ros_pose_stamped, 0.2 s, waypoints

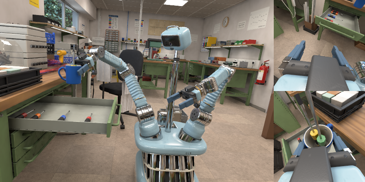R 292 -632 217, 78 -42 -47, -47 -88 0, 81. L 409 -99 111, 31 -86 -40, -94 -34 0, 94. Camera 1245 -346 344, -97 6 -22, 4 100 8
right_pose: {position: {x: 0.2918, y: -0.6325, z: 0.2170}, orientation: {x: 0.833, y: -0.209, z: 0.497, w: 0.126}}
right_gripper: {position: 0.0806}
left_pose: {position: {x: 0.4092, y: -0.0992, z: 0.1113}, orientation: {x: 0.686, y: -0.480, z: 0.447, w: 0.314}}
left_gripper: {position: 0.0940}

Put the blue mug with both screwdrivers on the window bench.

right_pose: {position: {x: 0.2898, y: -0.6729, z: 0.2337}, orientation: {x: 0.829, y: -0.217, z: 0.498, w: 0.133}}
right_gripper: {position: 0.0660}
left_pose: {position: {x: 0.4233, y: -0.0531, z: 0.1119}, orientation: {x: 0.692, y: -0.472, z: 0.450, w: 0.309}}
